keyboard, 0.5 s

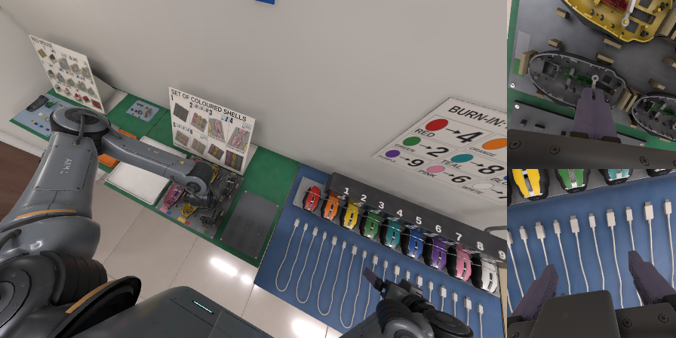R 423 647 -107, 14 94 31, 91 0 -42, 94. L -167 744 143, 0 100 0, 24 0 97, 2. Base. Head 25 66. Camera 794, 0 91 41, 100 0 0

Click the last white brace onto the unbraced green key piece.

L> r2 x2
